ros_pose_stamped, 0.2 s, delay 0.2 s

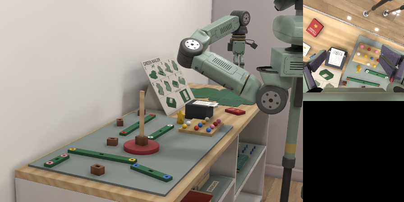R 320 -382 251, 0 0 -100, 0 100 0, 120. Base. Camera 551 1597 585, 8 -97 -24, -100 -8 2
pose: {position: {x: 0.3196, y: -0.3822, z: 0.2505}, orientation: {x: 0.000, y: -1.000, z: -0.001, w: 0.001}}
gripper: {position: 0.1199}
base: {forward: 0.0000, left: 0.0000, turn_left: 0.000}

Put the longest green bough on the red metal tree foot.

pose: {position: {x: 0.3191, y: -0.3817, z: 0.2509}, orientation: {x: 0.000, y: -1.000, z: 0.000, w: 0.000}}
base: {forward: 0.0045, left: -0.0203, turn_left: -0.003}
